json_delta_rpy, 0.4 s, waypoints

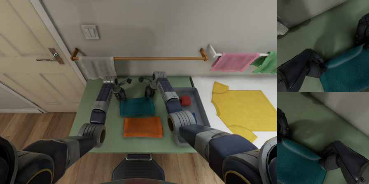R 560 -66 827, -50 15 -85, 87 10 -49, 1, tips 16 38 124, 22 54 125, 4 54 125, -12 52 120, -28 50 109. L 537 102 828, -45 -26 -85, -87 -10 49, 1, tips 15 -39 124, 22 -56 125, 4 -55 125, -12 -55 120, -27 -51 109. Base. Head 0 55. Camera 107 0 1559, 57 0 -82, 0 -100 0

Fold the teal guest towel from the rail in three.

{"right": {"position": {"x": 4.0, "y": 0.6, "z": 0.1}, "rotation": {"roll": 0.0, "pitch": 0.1, "yaw": 0.5}, "grip": 0.00, "thumb": {"thumb_x": 1.7, "thumb_y": 21.6, "thumb_z": -9.4}, "index": {"index_x": -2.6, "index_y": -12.3, "index_z": -4.9}, "middle": {"middle_x": 0.5, "middle_y": -6.1, "middle_z": -2.8}, "ring": {"ring_x": -0.4, "ring_y": 0.3, "ring_z": 0.3}, "little": {"little_x": 0.0, "little_y": 0.7, "little_z": 0.0}}, "left": {"position": {"x": 1.5, "y": 0.1, "z": 0.0}, "grip": 0.00, "thumb": {"thumb_x": 2.6, "thumb_y": -21.8, "thumb_z": -9.4}, "index": {"index_x": -2.2, "index_y": 12.5, "index_z": -5.2}, "middle": {"middle_x": 0.3, "middle_y": 5.1, "middle_z": -2.8}, "ring": {"ring_x": 0.0, "ring_y": -0.4, "ring_z": 0.4}, "little": {"little_x": -0.1, "little_y": 0.1, "little_z": 0.0}}, "base": {"forward": -0.2, "left": 0.0, "turn_left": 0.0}}
